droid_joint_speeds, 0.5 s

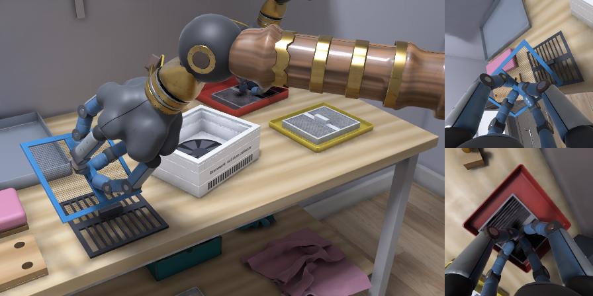R joints 17 20 -30 63 6 -64 111, 753 -221 52, 31 -2 -95, -17 -99 -3, 10, tips 0 -16 179, 30 0 178, 0 14 178, -28 0 178. L joints 26 -14 -5 106 1 -48 68, 598 416 160, 66 22 -72, 7 -97 -23, 6, tips 0 11 178, 26 0 178, 0 -14 178, -27 0 178. Torso joints 605. Base. Camera 59 787 544, 53 -69 -49, -79 -62 0

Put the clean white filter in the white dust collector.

[0.10, -0.21, 0.03, 0.45, -0.10, -0.10, -0.04, 0.75, 0.000, -0.036, 0.002, 0.023, 0.000, 0.001, 0.000, 0.036, 0.002, -0.026, 0.000, 0.002, 0.00, 0.00, 0.00, 0.00, 0.00, 0.00, 0.00, 1.00, 0.000, 0.000, 0.000, 0.000, 0.000, 0.000, 0.000, 0.000, 0.000, 0.000, 0.000, 0.000, 0.000, 0.000, 0.000, 0.000]
